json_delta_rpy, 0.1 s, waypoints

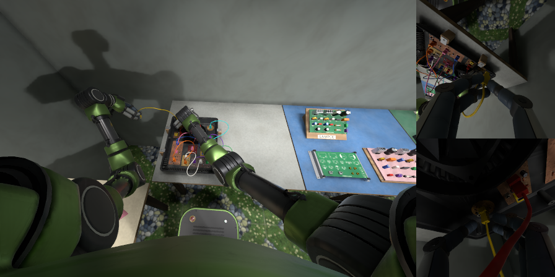R 662 230 52, 16 52 -84, -87 48 13, 25, tips 0 -23 143, 12 20 140, -12 18 146. L 598 411 200, 17 -53 -83, 84 52 -15, 0, tips 0 10 147, 12 -11 144, -12 2 138. Base. Camera 103 7 802, 52 3 -85, 6 -100 0

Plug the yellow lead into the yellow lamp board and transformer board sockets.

{"right": {"position": {"x": 0.3, "y": 0.5, "z": -0.7}, "rotation": {"roll": -0.1, "pitch": 0.1, "yaw": 0.2}, "grip": 0.26, "thumb": {"thumb_x": 0.0, "thumb_y": -1.1, "thumb_z": 2.1}, "index": {"index_x": 0.0, "index_y": 0.6, "index_z": 3.1}, "middle": {"middle_x": 0.0, "middle_y": 12.5, "middle_z": 0.7}}, "left": {"position": {"x": 0.5, "y": 0.5, "z": -0.4}, "rotation": {"roll": 0.6, "pitch": -0.1, "yaw": -0.2}, "thumb": {"thumb_x": 0.0, "thumb_y": -20.8, "thumb_z": -10.1}, "index": {"index_x": 0.0, "index_y": 24.1, "index_z": -13.0}, "middle": {"middle_x": 0.0, "middle_y": 3.4, "middle_z": -2.6}}}
